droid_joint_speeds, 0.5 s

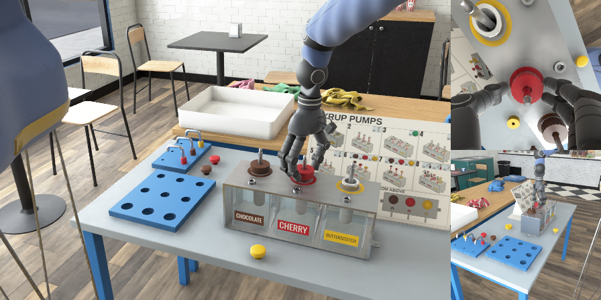R joints 88 80 -118 109 -62 -10 -22, 528 -606 183, -1 0 -100, -75 66 1, 58, tips 0 -41 176, 15 39 178, -15 40 178. Torso joints 926. Base. Camera -485 -648 727, 87 23 -44, 24 -97 -2

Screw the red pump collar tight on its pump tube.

[0.04, -0.01, -0.05, 0.01, 0.00, -0.01, -1.82, 0.61, 0.000, 0.000, 0.000, 0.000, 0.000, 0.000, 0.000, 0.000, 0.000, 0.001, 0.000, 0.000, 0.000]
